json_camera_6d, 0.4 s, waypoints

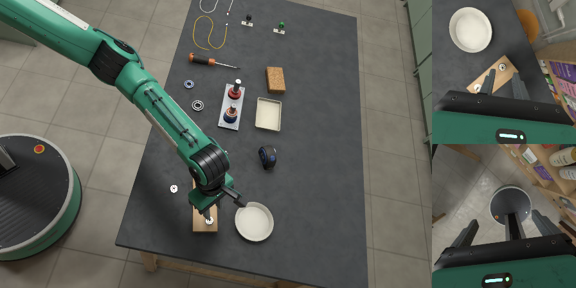R -585 26 670, -14 46 88, -74 54 -40, 110. L -8 177 901, 3 63 77, -74 54 -40, 34. Camera 995, 14 -46 -88
{"right": {"position": [-0.585, 0.026, 0.670], "rotation": [0.658, 0.704, -0.266, -0.740, 0.539, -0.403], "gripper": 0.110}, "left": {"position": [-0.008, 0.177, 0.901], "rotation": [0.670, 0.560, -0.487, -0.741, 0.536, -0.404], "gripper": 0.034}}

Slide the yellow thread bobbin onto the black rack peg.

{"done": true}
